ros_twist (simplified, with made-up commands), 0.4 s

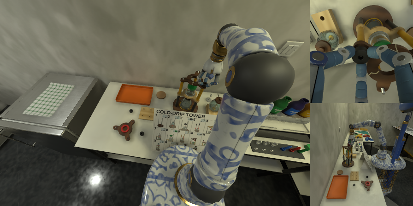R 525 -48 324, 0 1 -100, 72 70 0, 21, tips 0 -19 146, 15 10 146, -16 9 146. Base. Head 8 53. Camera 14 162 775, 59 8 -80, 14 -99 0

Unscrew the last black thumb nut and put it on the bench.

twist: {linear: {x: 0.001, y: 0.000, z: 0.001}, angular: {x: -0.03, y: -0.02, z: 2.08}}
gripper: {position: 0.007}
thumb: {thumb_x: 0.000, thumb_y: 0.000, thumb_z: 0.000}
index: {index_x: 0.002, index_y: -0.003, index_z: 0.000}
middle: {middle_x: 0.000, middle_y: 0.000, middle_z: 0.000}
cmd_vel: {linear: {x: 0.000, y: 0.000}, angular: {z: 0.000}}
head: {pan: 0.00, tilt: 0.00}
